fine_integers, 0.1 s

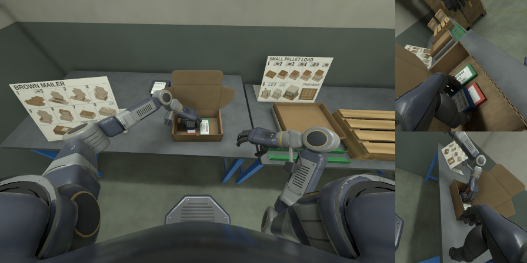R 340 -213 141, 6 9 -99, 57 82 11, 66, tips 15 6 124, 22 87 125, 4 87 125, -13 88 122, -27 90 109. L 535 40 36, 7 0 -100, -1 100 0, 51, tips 15 -15 124, 21 -81 125, 4 -82 125, -13 -81 121, -28 -80 109. Base. Head 0 57. Camera 103 0 648, 54 0 -84, 0 -100 0
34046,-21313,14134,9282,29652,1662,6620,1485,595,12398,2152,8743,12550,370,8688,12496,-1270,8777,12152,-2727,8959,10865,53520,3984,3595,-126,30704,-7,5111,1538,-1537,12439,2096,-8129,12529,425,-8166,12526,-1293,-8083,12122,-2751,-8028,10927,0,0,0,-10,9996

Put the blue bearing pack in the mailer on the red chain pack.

34045,-21325,14133,9280,29649,1666,6602,1468,595,12393,2156,8725,12550,374,8749,12494,-1266,8795,12152,-2721,8965,10862,53512,3981,3635,-126,30701,-8,5002,1484,-1479,12440,2096,-8134,12531,425,-8212,12523,-1293,-8187,12175,-2751,-8130,10926,8,-5,0,-14,9992
